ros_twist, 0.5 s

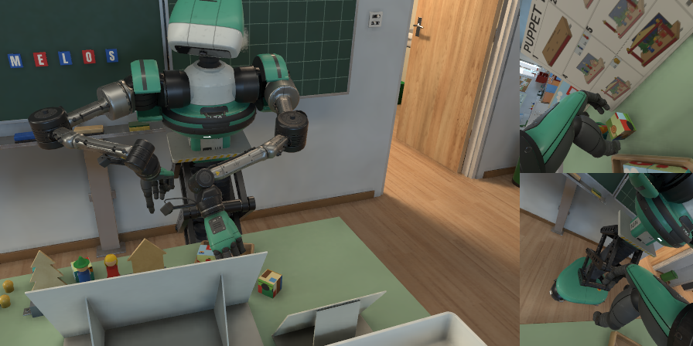R 338 -220 139, -1 2 -100, -93 36 2, 56, tips 15 11 124, 24 82 126, 7 82 125, -10 41 66, -22 39 60. L 590 -68 73, -1 29 -96, -100 0 1, 62, tips 15 -8 124, 24 -85 125, 6 -85 125, -10 -40 66, -22 -39 60. Camera 1440 -246 772, -85 26 -45, 28 96 1

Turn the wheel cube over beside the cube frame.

right_twist: {linear: {x: 0.000, y: 0.000, z: 0.000}, angular: {x: 0.00, y: 0.00, z: 0.00}}
right_gripper: {position: 0.056}
right_thumb: {thumb_x: 0.000, thumb_y: 0.000, thumb_z: 0.000}
right_index: {index_x: 0.000, index_y: 0.000, index_z: 0.000}
right_middle: {middle_x: 0.000, middle_y: 0.000, middle_z: 0.000}
right_ring: {ring_x: 0.000, ring_y: 0.000, ring_z: 0.000}
right_little: {little_x: 0.000, little_y: 0.000, little_z: 0.000}
left_twist: {linear: {x: 0.003, y: -0.007, z: -0.006}, angular: {x: 0.02, y: 0.01, z: 0.00}}
left_gripper: {position: 0.062}
left_thumb: {thumb_x: 0.000, thumb_y: 0.000, thumb_z: 0.000}
left_index: {index_x: 0.000, index_y: 0.000, index_z: 0.000}
left_middle: {middle_x: 0.000, middle_y: 0.000, middle_z: 0.000}
left_ring: {ring_x: 0.000, ring_y: 0.000, ring_z: 0.000}
left_little: {little_x: 0.000, little_y: 0.000, little_z: 0.000}
